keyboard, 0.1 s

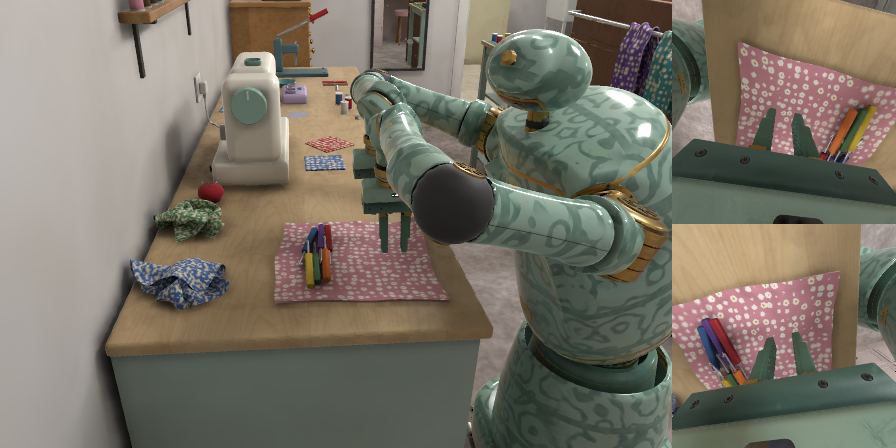R 93 477 1009, 4 100 -1, 100 -4 5, 24. L 104 479 857, 4 100 0, -100 4 -4, 24. Base. Camera 686, 0 46 89, 100 0 0

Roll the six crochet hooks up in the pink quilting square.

R> a20 r5 j1 L> a20 r7
